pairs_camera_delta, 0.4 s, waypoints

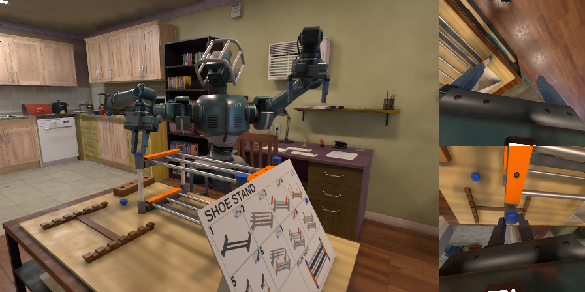R -282 17 872, -8 99 -12, 96 4 -27, 27. L 310 -165 883, 0 98 20, 100 -1 3, 110. Base. Camera 436, 0 -98 -20

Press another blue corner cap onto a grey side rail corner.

R: position x=-2 y=-3 z=+0 rotation rx=+1.7 ry=+0.1 rz=+0.0 grip=-27 | L: position x=-2 y=+1 z=-3 rotation rx=+0.2 ry=+0.0 rz=-0.1 | base forward=+0 left=+0 turn_left=+0.0
